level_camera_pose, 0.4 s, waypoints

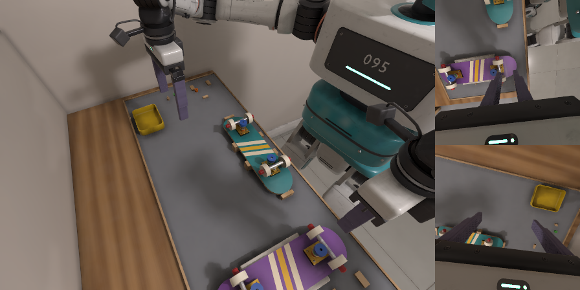R -133 392 462, -2 100 -5, -51 3 86, 128. L 244 404 133, 0 100 0, 89 0 45, 30. Base. Camera 588, -2 79 61, 100 2 0
R467598365498600495449503586128 L561601283500600500589500545030 B500500500

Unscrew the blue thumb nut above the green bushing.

R492596342500600491459508591128
